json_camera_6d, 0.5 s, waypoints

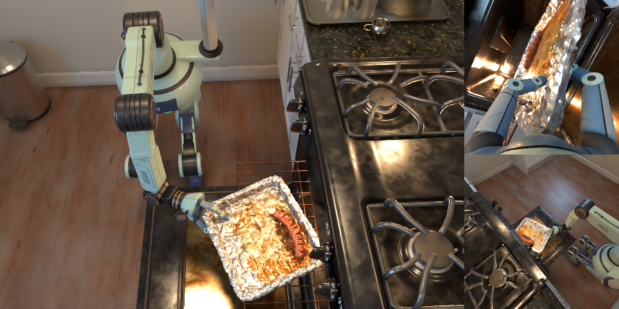R -20 203 1370, 91 32 -25, 1 59 80, 31, tips 0 2 142, 29 19 147, -29 17 146. Camera 1467, -2 -60 -80
{"arm": {"position": [-0.020, 0.203, 1.370], "rotation": [-0.406, 0.738, -0.539, 0.014, 0.595, 0.804], "gripper": 0.031, "thumb": [0.000, 0.002, 0.142], "index": [0.029, 0.019, 0.147], "middle": [-0.029, 0.017, 0.146]}}

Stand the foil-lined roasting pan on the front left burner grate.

{"arm": {"position": [-0.024, 0.191, 1.355], "rotation": [-0.405, 0.739, -0.539, 0.094, 0.620, 0.779], "gripper": 0.039, "thumb": [0.000, 0.016, 0.133], "index": [0.030, 0.010, 0.147], "middle": [-0.030, 0.016, 0.147]}}
